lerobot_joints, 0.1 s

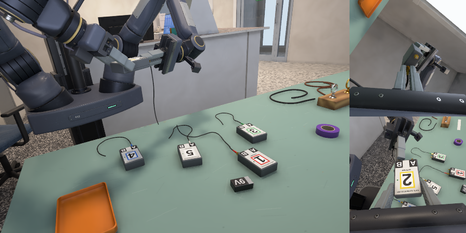R joints -6 38 8 79 26 70 81, 505 2 278, -16 73 -66, 98 21 0, 54. L joints 20 33 7 109 74 72 154, 470 86 272, 21 -98 -1, 47 9 88, 7. Torso joints 501. Camera 1022 -207 362, -76 52 -40, 59 80 -9
{"right_j1.pos": -5.8, "right_j2.pos": 37.5, "right_j3.pos": 7.8, "right_j4.pos": 78.6, "right_j5.pos": 26.0, "right_j6.pos": 69.7, "right_j7.pos": 81.4, "right_grip.pos": 49, "left_j1.pos": 20.5, "left_j2.pos": 32.9, "left_j3.pos": 7.3, "left_j4.pos": 109.5, "left_j5.pos": 73.7, "left_j6.pos": 72.2, "left_j7.pos": 154.4, "left_grip.pos": 7, "t1.pos": 500.9}

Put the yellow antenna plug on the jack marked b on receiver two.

{"right_j1.pos": -5.8, "right_j2.pos": 37.5, "right_j3.pos": 7.8, "right_j4.pos": 78.7, "right_j5.pos": 26.1, "right_j6.pos": 69.5, "right_j7.pos": 81.4, "right_grip.pos": 41, "left_j1.pos": 22.0, "left_j2.pos": 33.1, "left_j3.pos": 9.6, "left_j4.pos": 109.4, "left_j5.pos": 72.7, "left_j6.pos": 71.1, "left_j7.pos": 125.0, "left_grip.pos": 0, "t1.pos": 501.0}
